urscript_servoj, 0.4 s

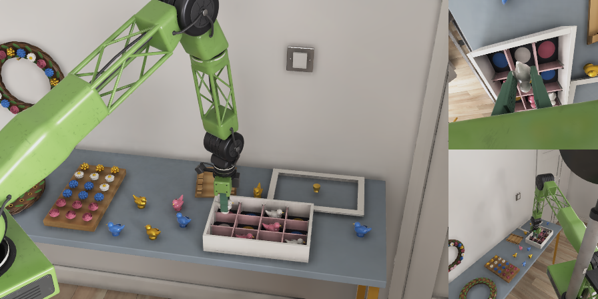R joints -6 62 108 -1 9 56, 807 81 91, 0 0 -100, 74 67 0, 26. Torso joints 882. Base. Camera -139 -1113 1339, 51 65 -56, 78 -63 -2
servoj([-0.1092, 1.0901, 1.8910, -0.0236, 0.1635, 0.9691])
rq_move(192)
set_torso([0.882])
set_base([0.000, 0.000, 0.0000])

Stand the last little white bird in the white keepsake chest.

servoj([-0.1117, 1.0935, 1.8919, -0.0245, 0.1597, 0.9951])
rq_move(207)
